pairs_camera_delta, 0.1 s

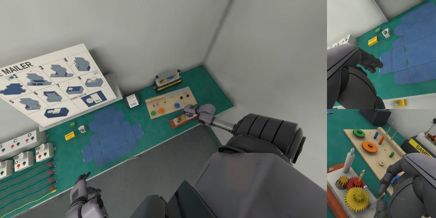R 182 49 899, -9 46 88, -78 -59 22, 0, tips 15 35 108, 22 55 110, 5 45 63, -12 43 55, -28 40 51. L -397 416 614, 0 36 93, 74 62 -24, 96, tips 15 12 123, 26 -105 124, 5 -106 125, -16 -106 122, -40 -102 103. Base. Camera 1728, 0 -36 -93

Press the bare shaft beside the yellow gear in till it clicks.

R: position x=+0 y=+0 z=+0 grip=+8 thumb thumb_x=+1 thumb_y=-5 thumb_z=+0 index index_x=+1 index_y=+7 index_z=+0 middle middle_x=+0 middle_y=-1 middle_z=+7 ring ring_x=+0 ring_y=-2 ring_z=+6 little little_x=+0 little_y=-1 little_z=+4
